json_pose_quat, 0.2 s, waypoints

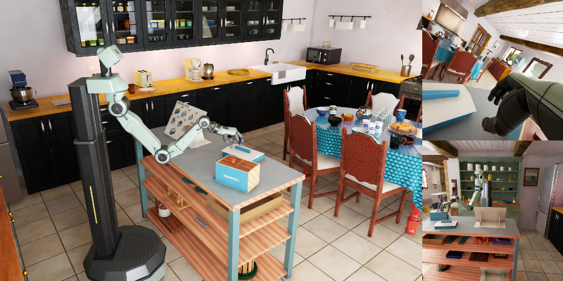R 789 58 170, 37 6 -93, 93 -7 37, 41, tips 19 26 149, 30 85 150, 8 86 149, -13 48 79. Base. Camera 618 -1878 1007, 1 92 -39, 100 -1 -1
{"arm": {"position": [0.789, 0.058, 0.170], "rotation": [0.109, 0.713, 0.674, 0.160], "gripper": 0.041, "thumb": [0.019, 0.026, 0.149], "index": [0.030, 0.085, 0.150], "middle": [0.008, 0.086, 0.149], "ring": [-0.013, 0.048, 0.079]}, "base": [0.000, 0.000, 0.000]}

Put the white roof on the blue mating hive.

{"arm": {"position": [0.806, 0.098, 0.161], "rotation": [0.130, 0.636, 0.752, 0.109], "gripper": 0.040, "thumb": [0.019, 0.027, 0.149], "middle": [0.008, 0.086, 0.150], "ring": [-0.013, 0.049, 0.080]}}
